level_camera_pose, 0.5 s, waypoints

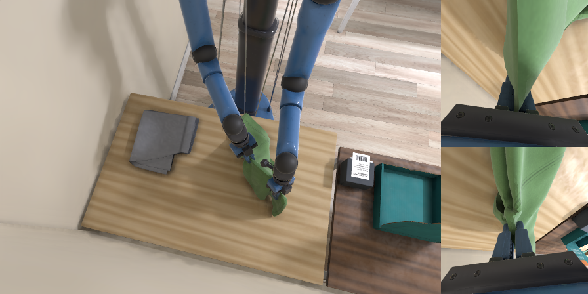R 102 1106 334, 33 90 -29, 84 -14 52, 11. L 208 1126 187, 0 95 -33, 85 17 50, 9. Base. Camera 1280, -2 94 33, 100 2 0
R526776334533590471584486552011 L552782297500595467585517550009 B500500500

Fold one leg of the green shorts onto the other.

R523780326529589466584493553006 L551785290499594466583520552008
